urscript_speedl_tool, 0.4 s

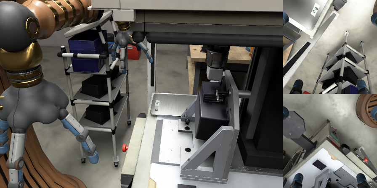R -219 379 399, 0 100 0, 15 0 99, 195, tips 0 -110 179, 109 0 179, 0 109 179, -109 0 179. L -57 469 1203, 16 97 18, -34 23 -91, 195, tips 0 110 179, 110 0 179, 0 -110 179, -110 0 179. Camera 1701, 0 50 87, 100 1 0

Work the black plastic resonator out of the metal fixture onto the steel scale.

speedl(in_tool([0.000, 0.001, -0.001, 0.00, 0.00, 0.00]), a=5) # right
rq_move(0) # right
set_thumb([0.000, 0.000, 0.000]) # right
set_index([0.000, 0.000, 0.000]) # right
set_middle([0.000, 0.000, 0.000]) # right
set_ring([0.000, 0.000, 0.000]) # right
speedl(in_tool([0.148, 0.115, 0.050, 0.49, 0.27, 0.49]), a=5) # left
rq_move(0) # left
set_thumb([0.000, 0.000, 0.000]) # left
set_index([0.000, 0.000, 0.000]) # left
set_middle([0.000, 0.000, 0.000]) # left
set_ring([0.000, 0.000, 0.000]) # left
